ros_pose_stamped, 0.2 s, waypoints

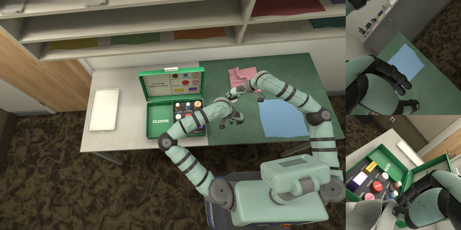R 563 88 296, 1 8 -100, 10 99 8, 0, tips 14 38 102, 16 50 104, 5 46 104. L 429 90 282, 0 0 -100, -1 100 0, 18, tips 13 -24 104, 18 -54 105, 3 -55 105. Base. Camera 94 363 1209, 40 5 -92, -3 -100 -7
right_pose: {position: {x: 0.5627, y: 0.0883, z: 0.2964}, orientation: {x: 0.052, y: 0.998, z: 0.040, w: 0.003}}
right_gripper: {position: 0.0000}
right_thumb: {thumb_x: 0.0138, thumb_y: 0.0382, thumb_z: 0.1017}
right_index: {index_x: 0.0157, index_y: 0.0498, index_z: 0.1037}
right_middle: {middle_x: 0.0047, middle_y: 0.0461, middle_z: 0.1043}
left_pose: {position: {x: 0.4290, y: 0.0899, z: 0.2824}, orientation: {x: 0.003, y: -1.000, z: 0.001, w: 0.002}}
left_gripper: {position: 0.0175}
left_thumb: {thumb_x: 0.0129, thumb_y: -0.0245, thumb_z: 0.1044}
left_index: {index_x: 0.0177, index_y: -0.0543, index_z: 0.1048}
left_middle: {middle_x: 0.0035, middle_y: -0.0549, middle_z: 0.1048}
base: {forward: 0.0000, left: 0.0000, turn_left: 0.000}

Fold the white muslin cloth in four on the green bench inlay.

right_pose: {position: {x: 0.5621, y: 0.0885, z: 0.2979}, orientation: {x: 0.049, y: 0.998, z: 0.037, w: 0.003}}
right_thumb: {thumb_x: 0.0161, thumb_y: 0.0579, thumb_z: 0.0907}
right_index: {index_x: 0.0165, index_y: 0.0366, index_z: 0.0985}
right_middle: {middle_x: 0.0044, middle_y: 0.0384, middle_z: 0.1003}
left_pose: {position: {x: 0.4290, y: 0.0902, z: 0.2836}, orientation: {x: 0.003, y: -1.000, z: 0.009, w: 0.000}}
left_gripper: {position: 0.0238}
left_thumb: {thumb_x: 0.0129, thumb_y: -0.0215, thumb_z: 0.1044}
left_index: {index_x: 0.0176, index_y: -0.0581, index_z: 0.1048}
left_middle: {middle_x: 0.0035, middle_y: -0.0562, middle_z: 0.1048}
base: {forward: 0.0001, left: 0.0004, turn_left: 0.000}
